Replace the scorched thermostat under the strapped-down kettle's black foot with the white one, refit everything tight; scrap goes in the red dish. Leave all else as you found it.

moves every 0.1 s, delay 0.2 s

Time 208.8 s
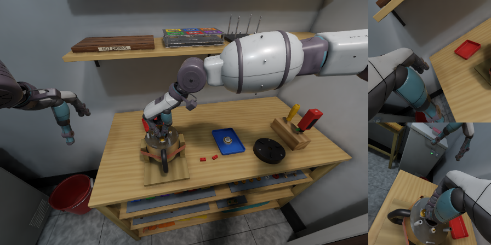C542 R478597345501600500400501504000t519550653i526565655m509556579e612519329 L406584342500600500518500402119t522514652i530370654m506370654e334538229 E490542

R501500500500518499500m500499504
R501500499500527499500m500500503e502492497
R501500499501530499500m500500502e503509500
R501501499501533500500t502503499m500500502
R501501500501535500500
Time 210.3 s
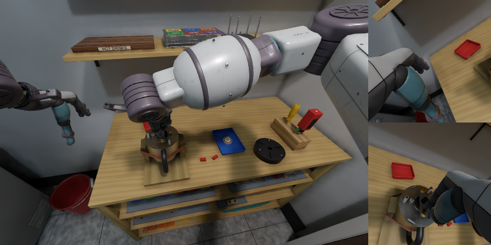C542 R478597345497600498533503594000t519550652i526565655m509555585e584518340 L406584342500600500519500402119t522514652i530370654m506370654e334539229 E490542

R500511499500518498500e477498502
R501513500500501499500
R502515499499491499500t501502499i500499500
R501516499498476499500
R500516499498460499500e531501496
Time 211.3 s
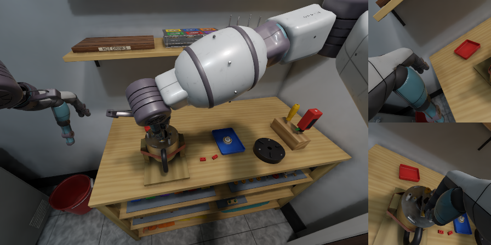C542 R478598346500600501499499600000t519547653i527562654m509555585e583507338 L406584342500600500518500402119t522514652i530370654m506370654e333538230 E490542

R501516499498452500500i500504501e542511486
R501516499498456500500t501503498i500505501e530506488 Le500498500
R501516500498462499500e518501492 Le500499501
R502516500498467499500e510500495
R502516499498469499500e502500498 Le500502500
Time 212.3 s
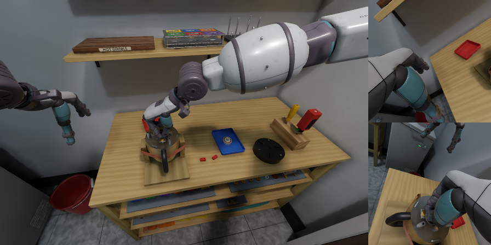C542 R477599346501600501402501518000t519546652i528561654m509555585e609506329 L406584342500600500518500402119t522514652i530370654m506370654e334538230 E490542

R502502500e502526504
R502498501500501499500e503504499
R501495500500508500500e502492497
R500495499500516500500t501506499i500497499m500500499e501484496
R500497499500524499500t501506499i500494498m500500497e500482496
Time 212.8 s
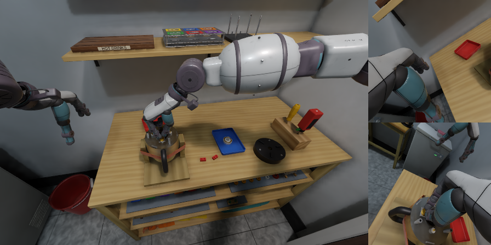C542 R478597345502600500400502499000t520548651i527566655m509555585e612521330 L406584342500600500518500402119t522514652i530370654m506370654e334538229 E490542

R501500500500528500500m500500496e502497497
R501500500501531500500t500501501i499499500e504512500
R501501500501533500500m500500499
R501502500500535500500i500499500m500500502
R499500500500537500500t501501499m500500503
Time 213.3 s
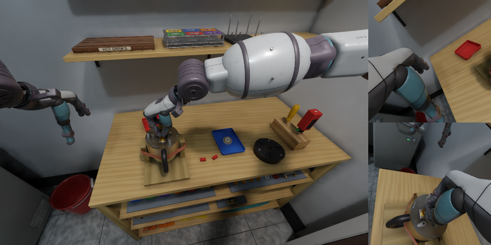C542 R478597345502600499410502544000t520550652i527566655m509555581e613518329 L406584342500600500519500402119t522514652i530370654m506370654e334538229 E490542

R499501499501541499500t501501499m500500503e474500514
R500501499501545499500i500498499e464494516
R500501499501549499500m500500501 Le500501500
R500498499501552499500e445494520
R501505497500553498500e439499520
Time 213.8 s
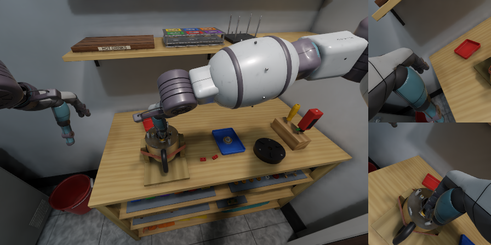C542 R478597345500600498462502593000t520550651i527566655m509555585e604520334 L406584342500600500519500402119t522514652i530370654m506370654e334539229 E490542

R499499499500553498500e438488515
R499501498499553497500e432464507
R499503497499551497500t501502500e434452500
R499503499501535497500
R500512499e478496502
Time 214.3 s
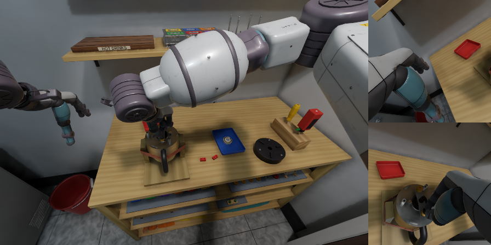C542 R478597345498600498553503585000t520550651i527566655m509555585e576513341 L406584342500600500518500402119t522514652i530370654m506370654e334538229 E490542

R502517499499499498500e494505503
R502516500498489499500e503503501
R501517500498473499500e517502499
R500516499498457499500t501502499e537508498
R500516499497448499500e551513496
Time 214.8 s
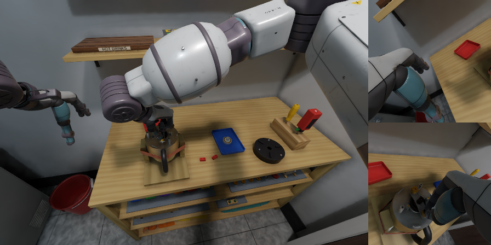C542 R478598346499600501562500578000t519549652i527563654m509555585e565505341 L406584342500600500518500402119t522514652i530370654m506370654e333538230 E490542

R501516500497446500500i500502501e558511491
R501516500497445500500e558510487
R501516499497445499500t501503499e556512485
R501516499498448499500t501503499i500504501e550513485
R501516499498452499500e539510487
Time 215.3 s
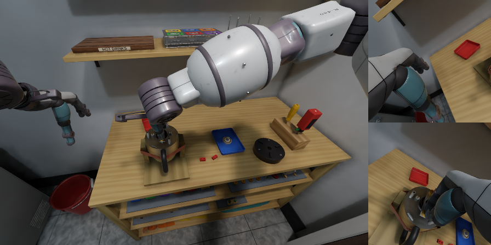C542 R477598346500600500476500597000t519547652i527562654m509555585e589505336 L406584342500600500518500402119t522514652i530370654m506370654e333539230 E490542

R502516500498458500500t501503499e527504489 Le500498500
R502516500497464500500
R502516499497468499500t501502499i500505502
R502516500499470498500
R502516500499471499500
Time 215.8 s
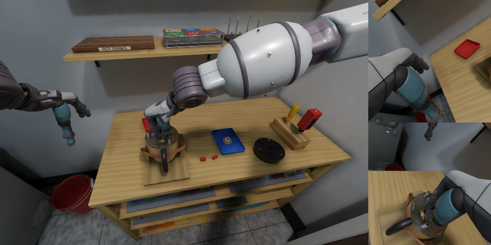C542 R477598346501600500416501554000t519547652i527562654m509555585e607504329 L406584342500600500518500402119t522514652i530370654m506370654e333538230 E490542

R502516500499472499500e501517505
R502516500499473499500e506536509
R502515500499474499500e507551510
R503509501499482498500i500506502e505538507
R503502501
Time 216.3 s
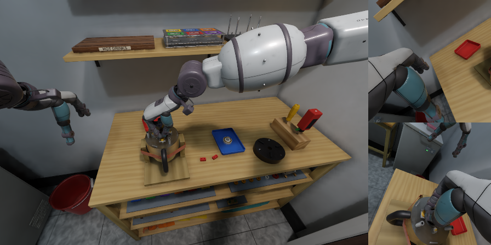C542 R477598346501600501400500507000t519546652i527561653m509555585e609509329 L406584342500600500518500402119t522514652i530370654m506370654e334538230 E490542

R501498501500502499500
R500496501500508500500i500502500m500500501
R500495500500507500500t501505498i501498499m500500499
Rt501505499i501496499m500500497
Rt501505499i500496499m500500496
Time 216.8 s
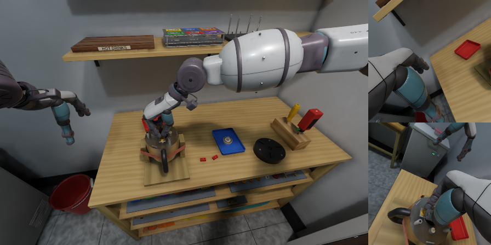C542 R478597345502600500400502503000t520549651i527566655m509555585e611516329 L406584342500600500518500402119t522514652i530370654m506370654e334538229 E490542

Rt500500501i499500500m500500497
Rm500501500
Rm500500502
R500500500500505500500t501502500i500498500m500500503
R500500500500515500500t501505498i500495498m500500501e499483496
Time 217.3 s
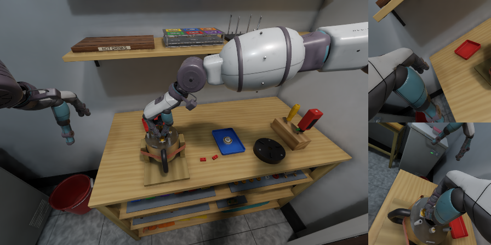C542 R478596345502600500400502504000t520550652i527566655m509555582e611515329 L406584342500600500518500402119t522514652i530370654m506370654e334538229 E490542

R500500500500524500500m500500498e501485496
R500501499500528499500t501501500i500499500e503503500
R500501499500532499500m500500499e504525504 Le500501500
R501501500501535500500i500499500m500500502e500526506
R501501501501537500500
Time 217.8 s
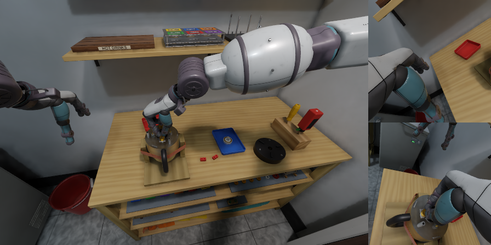C542 R478596345502600499407503538000t520550651i527566655m509555582e612511328 L406584342500600500518500402119t522514652i530370654m506370654e334538229 E490542

R501501500501540500500m500500502
R500501499501545499500m500500502e469500516
R499501498501548499500e458496519
R499500499501551499500e447493520
R500499499501554498500i500498499
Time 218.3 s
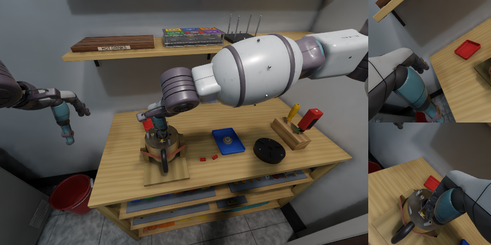C542 R478596345500600498456502590000t520550652i527566655m509555585e606518332 L406583342500600500518500402119t522514652i530370654m506370654e334538229 E490542

R500502498500555498500e438500519
R499502498500555498500e435481512
R500501498500555497500t501502500e438476507
R499501499500545497500e452486504
R500511498499524497500
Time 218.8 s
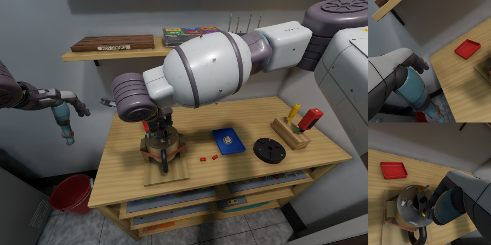C542 R478596345497600499549503587000t520550652i527566655m509555585e578516341 L406584342500600500518500402119t522514652i530370654m506370654e334539229 E490542

R501514500499505498500
R502515499499494499500
R501516499499482500500
R500516499498464499500e525500497
R500516499498450499500t501502499i500501501e540498493
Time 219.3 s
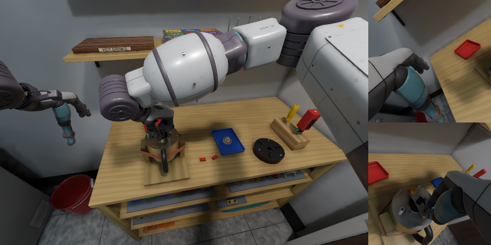C542 R478599346498600500569501573000t520549653i527564654m509555585e566514343 L406585342500600500518500402119t522514652i530370654m506370654e333539230 E490542

R501516499498445499500i500502501e551500490
R501516500497444499500e556503487
R501516500497444499500e559510485
R501516499497446500500t501503499e556512483 Le500498500
R502516499498450500500i500504501e547510484
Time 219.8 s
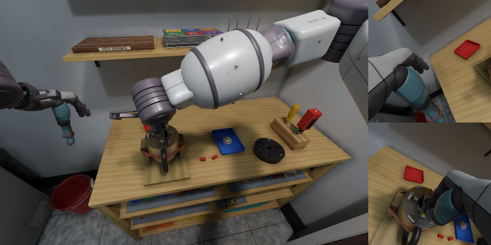C542 R477598346501600500488500599000t519547653i527562654m509555585e586509338 L406584342500600500518500402119t522514652i530370654m506370654e333539230 E490542

R502516500498453500500i500504501e535506486
R502516499498459499500i500505501e524506491
R502516500498465499500t500503499e513502494 Le500499500
R502516500498468499500e506499497 Le500500500
R502516500498469499500i500505502
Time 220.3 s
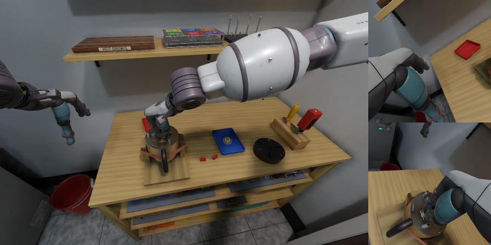C542 R477598346501600500419501559000t519547652i527562653m509555585e607510330 L406584342500600500518500402119t522514652i530370654m506370654e334538230 E490542

R502516501499470499500t501502499
R502515501499471499500e501524506
R502515501499472499500e506543508
R503510501499478499500e506546507
R503502501e505527503
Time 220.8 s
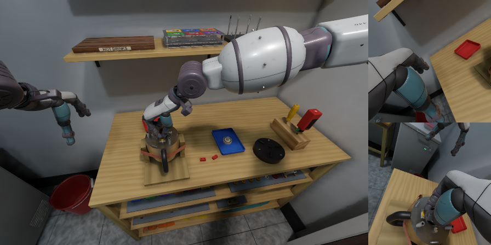C542 R477598346501600500400501510000t519547652i527561653m509555585e610511329 L406584342500600500518500402119t522514652i530370654m506370654e334538230 E490542

R502498501500500499500
R500495501500507499500
R500495500500515499500t501505498i501498499m500500499
R500497499500524500500t501505499i501496499m500500497
R501500499501529500500t501505499i500496499m500500496e505493496
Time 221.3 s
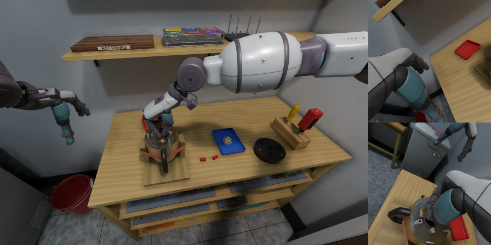C542 R478596345502600500400502503000t520549651i527567655m509555585e612520329 L406584342500600500518500402119t522514652i530370654m506370654e334538229 E490542

R501500499500531500500t500500501i499500500m500500496e504512500
R501501500500534500500i499500500m500500499
R501502501500536500500m500500502
R499499500501537500500m500500503
R499500499501541499500t501505498i500495498e475497513
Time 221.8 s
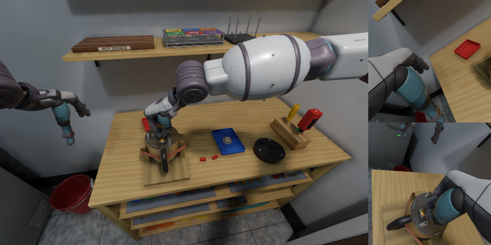C542 R478597345502600498416502555000t520550652i527566655m509555581e613520329 L406584342500600500518500402119t522514652i530370654m506370654e333538229 E490542

R500501499501545499500m500500499
R500501499501549499500t501503499i500497499m500500497e453493519
R500503498500553498500t501500500i500500501m500500498
R499500499500555498500m500500501e438498521
R499502498500555498500i500499500m500500503e437494517
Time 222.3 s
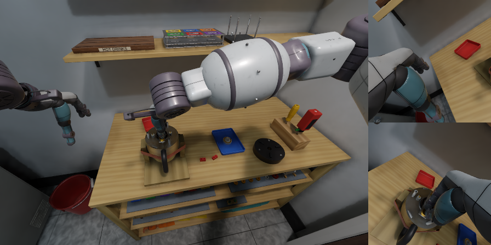C542 R478597346499600498480502598000t520551651i527566655m509555582e599520336 L406585342500600500519500402119t522514652i530370654m506370654e334539230 E490542

R500501498500554497500t501502500i500498499e434469508
R500497498500553497500t501505499i501495498m500500501e437458501
R500505497500537497500t501502500i500499499m500500498e455476500
R500513498500516498500m500500499
R501515500499500498500m500500501
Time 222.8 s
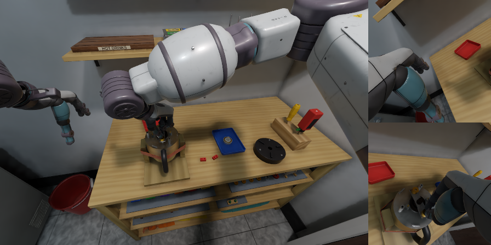C542 R478596345497600499568502573000t520551652i527565655m509555584e570510341 L406584342500600500518500402119t522514652i530370654m506370654e334538229 E490542

R502516500498491499500
R501516500498475499500
R500516500498457499500t501502499i500502501m500500501e533499496
R500516500498447499500e545498493
R501516500497445499500t501502499e553503490
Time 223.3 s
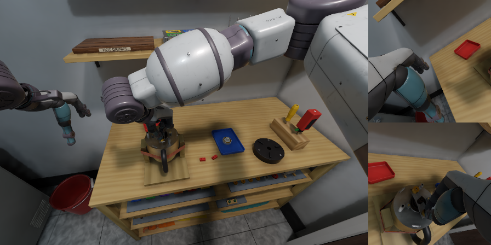C542 R478599346499600501555500584000t519548652i527563653m509555584e568509342 L406585342500600500518500402119t522514652i530370654m506370654e334539230 E490542

R501516500497444499500e557506487
R501516500497444500500i500504502e558509484
R501516499498447500500i500505502e553512484
R501516499498451499500i500506502e542510486
R501516500498456499500t500503499e528507489 Le500499500
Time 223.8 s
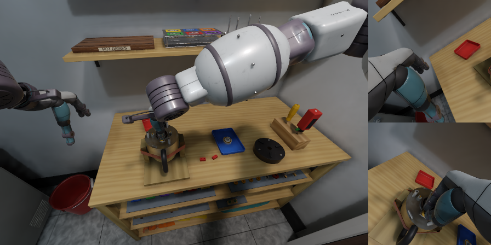C542 R477598346500600500462500592000t519546652i527561653m509555585e593505335 L406584342500600500518500402119t522514652i530370654m506370654e333539230 E490542

R501516500498463499500e516504493
R502516500499468499500e507500496
R502516500499470499500i500507502e502497498
R502516500499471499500t501503499e500499500
R502516500499472499500t501502499e501514504
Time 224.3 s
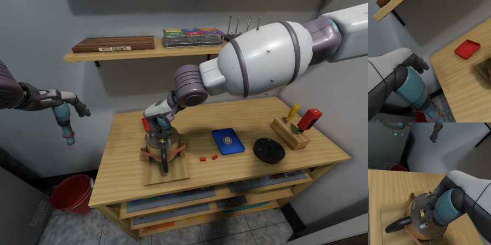C542 R477598346501600500412501547000t519546652i527561653m509555585e607505329 L406584342500600500518500402119t522514652i530370654m506370654e334538230 E490542

R501515501499473499500e506537509
R501515501499473499500e506553511
R502510500499479499500e504542508
R503502501i500508503
R502498501500500499500
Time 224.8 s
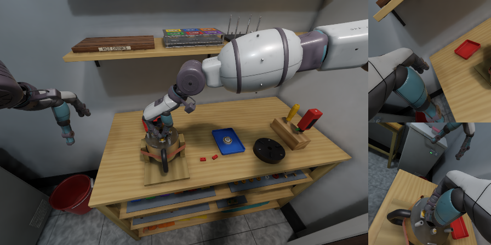C542 R477598346501600500400501501000t519546652i528560652m509555585e610514330 L406584342500600500518500402119t522514652i530370654m506370654e334538230 E490542

R500495500500507499500i500505502
R499495500500507500500t501506499i500498500m500500499
R500497499500504500500t501507499i500494498m500500497
Ri499494498m500500496
Rt501501501i499499500m500500496
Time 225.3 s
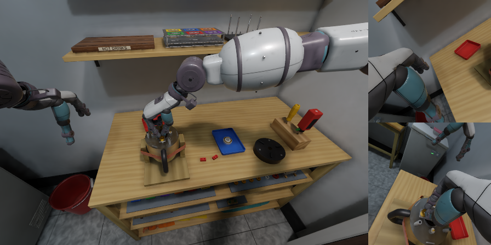C542 R478596345502600500400502504000t520550651i528566655m509555584e611516329 L406584342500600500518500402119t522514652i530370654m506370654e334538229 E490542

R500501501t501501500m500500499
Rm500500502
R500500500500502500500m500500504
R500500500500513500500
R501501500500523500500
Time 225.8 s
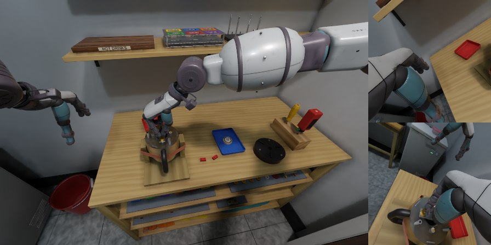C542 R478596345502600500400502504000t520550652i527566655m509555582e611515329 L406584342500600500518500402119t522514652i530370654m506370654e334538229 E490542

R501501499500528500500m500500501e502497499
R500501499501531499500e504521503 Le500500500
R501501500501535499500e502529506
R501500501501538500500i500498499
R500501500501541500500
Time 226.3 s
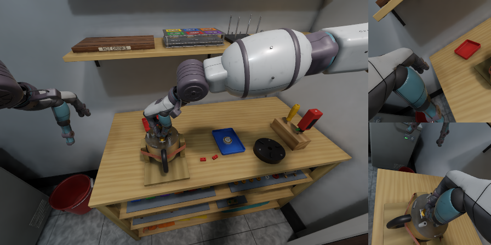C542 R478597345502600499412503547000t520550652i527566655m509555585e612515329 L406584342500600500518500402119t522514652i530370654m506370654e334539230 E490542

R499502499501544500500e470501516
R499500499501547499500
R500501499500551498500e448493520
R500497499501553498500
R500500498501554498500e437495518
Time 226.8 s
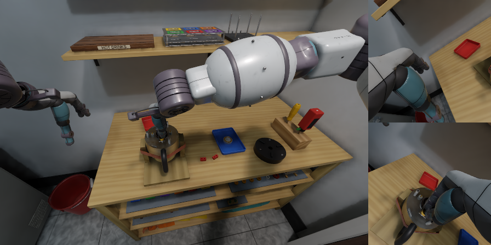C542 R478596345500600497471502596000t520550652i527566655m509555585e602519334 L406583341500600500518500402119t522514652i530370654m506370654e334538229 E490542

R500505497500555498500e436486514
R499500499500555498500e437475507
R499501499500546497500
R500508498500526497500
R501518498499507498500
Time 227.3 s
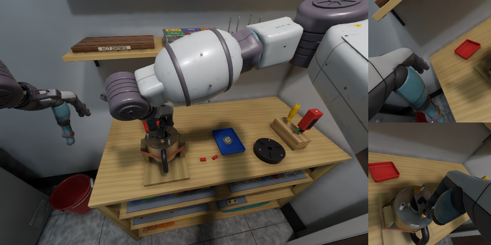C542 R478597345497600499562503579000t520550652i527566655m509555585e574514341 L406585342500600500518500402119t522514652i530370654m506370654e334539229 E490542

R501514500499495499500
R501516499499483499500e508502500
R500517499498466499500e523498497
R500516500497452499500i500502501e540496493
R500516500497445499500t501503499e551500490
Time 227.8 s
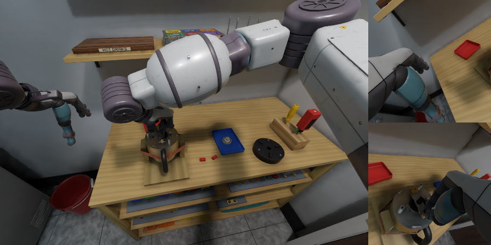C542 R478598346498600501561500580000t519549652i527563654m509555585e568514343 L406585342500600500518500402119t522514652i530370654m506370654e333538230 E490542

R501517500498444499500t501502499e554503487
R501516500498444499500e558509485
R501516499497446499500i500504501e555510483
R501516499497449499500t501503499e548512484
R501516499498453500500e536506486
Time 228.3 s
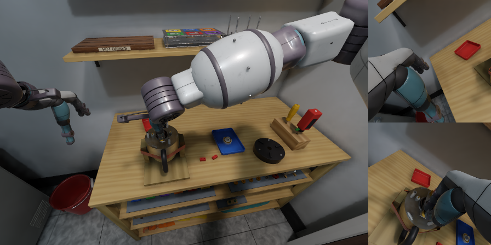C542 R477597346500600501470500596000t519547652i527561653m509555585e592509336 L406584342500600500518500402119t522514652i530370654m506370654e333538230 E490542

R502516500498459500500i500505502e524505490
R502516499498464499500t501503499e515502494
R502516500499467499500e506499497 Le500498500
R502516500499469499500
R502516501499471499500t501503499i500506502
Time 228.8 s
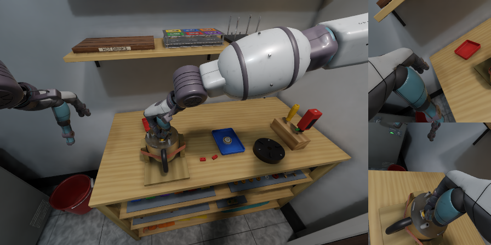C542 R477599346501600500413501550000t519547652i527561653m509555585e609510330 L406584342500600500518500402119t522514652i530370654m506370654e334539230 E490542

R502516501499471499500e500523506
R502516501499471499500e505542508
R503511501499477499500t501503499i500507502e503547508
R503504501e502529504
R502499501500499498500
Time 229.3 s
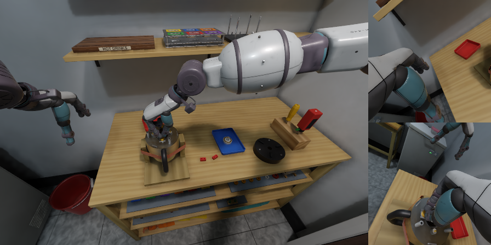C542 R477598346500600501400500501000t519546652i528561653m509555585e611516330 L406584342500600500518500402119t522514652i530370654m506370654e334539230 E490542

R501496501500506499500
R500495500500514500500t501504499i501499500
R500497499500523500500t501505499i500495499m500500497
R501499499501529499500t501506499m500500496e502491497
R501501499500531500500i499495499e502510500
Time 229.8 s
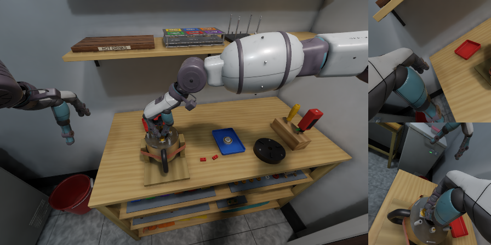C542 R478596345502600499401502510000t520550651i528566655m509555585e613520329 L406584342500600500518500402119t522514652i530370654m506370654e334538229 E490542

R500501500500533500500t500501501i499500500
R500501501501535500500t501500500m500500501
R500499500501537500500m500500502
R500500499501541499500m500500503
R500500499501545499500t501501500e465499517
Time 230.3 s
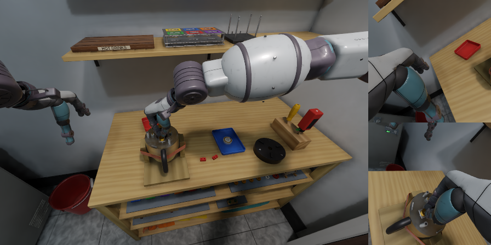C542 R478596345501600499423502564000t519550652i527566655m509555582e612520329 L406584342500600500518500402119t522514652i530370654m506370654e334538229 E490542

R500501499501549499500i500498499m500500502e454494519
R500501499500552499500 Le500501500
R499500499500554498500e438495520
R500505497500555497500t501502500e437497519
R498498499501554497500e433468509
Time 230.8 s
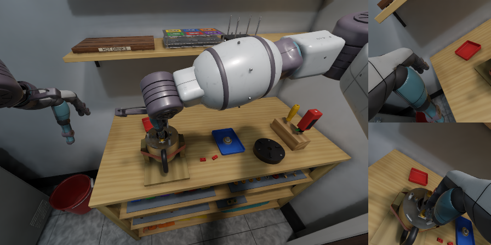C542 R478596345498600498497502600000t520550652i527566655m509555585e595519337 L406584342500600500519500402119t522514652i530370654m506370654e334538229 E490542

R499500498500554498500e436459502
R500502499500539498500
R501513498499518498500
R502516499499501498500e491505502
R501516500499492499500
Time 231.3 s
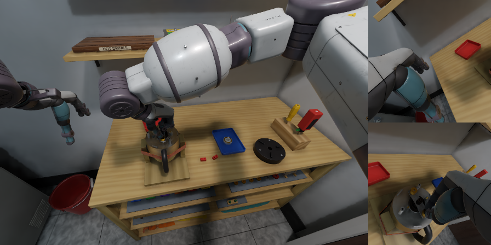C542 R479597345498600499572502570000t520550652i527566655m509555585e568509342 L406584342500600500519500402119t522514652i530370654m506370654e334538230 E490542

R500517499498476499500t501502499
R500517500498459499500t501502499e531500496
R500517500498448499500i500502501e543498494
R500517500497445499500e552503491
R501516499497444499500t501503499e557509488
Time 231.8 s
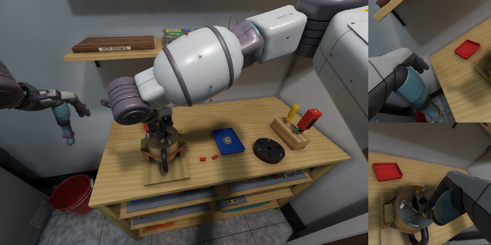C542 R478598346499600501539499592000t519548652i527562654m509555585e572507341 L406584342500600500518500402119t522514652i530370654m506370654e334538230 E490542

R501517499497444499500t501503499e558511485
R501517499498447499500t501503499i500504502e552512485
R501516499498451499500t501503499e542510485 Le500499500
R502516499498455500500i500505502e531505487
R502517500498461499500t501503499
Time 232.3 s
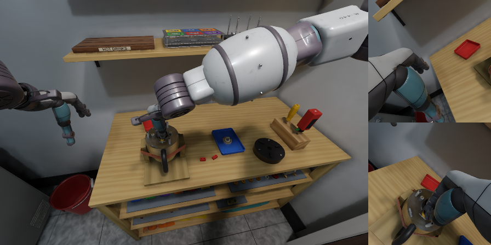C542 R477598346501600501448500585000t519547652i527561654m509555585e598507334 L406585342500600500518500402119t522514652i530370654m506370654e333539230 E490542

R502517500498467499500i500506501
R502517500498469499500
R502517501498470499500
R502516501499472498500i500506502
R502516501499473499500e504530508
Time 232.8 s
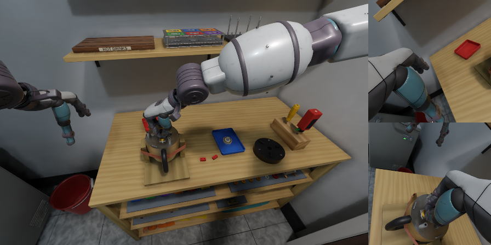C542 R477598346501600500407500537000t519547652i527561653m509555585e608505328 L406584342500600500518500402119t522514652i530370654m506370654e334538230 E490542

R502516501499473499500t500502499e507551510
R503511501499480499500e505545508
R503503501500490498500t501507498i500501501
R502498501500500499500t502506499i500498500m500500497
R501495501500507499500t502507499i500496499m500500496
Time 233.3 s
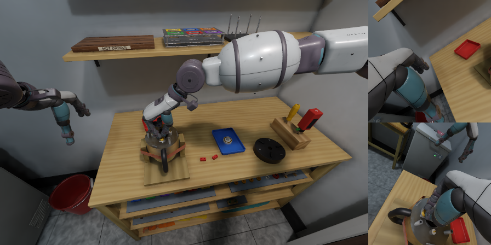C542 R477598345501600500400501497000t519549651i527564654m509555585e611517330 L406584342500600500518500402119t522514652i530370654m506370654e333538229 E490542

R500494500500507500500i500495498
R500496499500504500500t502506499i500495498m500501497
Rt502506499i499494498
Rt502507499m500501498
hold
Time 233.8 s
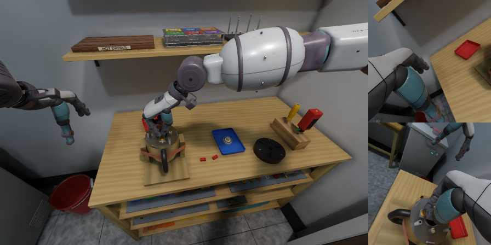C542 R478596345502600500400502504000t519551652i527565655m509555580e612516329 L406584342500600500518500402119t522514652i530370654m506370654e334538229 E490542

Ri501493498
R500501500500502500500t503503499i501497499
R500501500500513500500m500499502
R501501500500523500500t502502499i500497499m500499504
R500499499500528500500m500499505e504499498 Le500501500
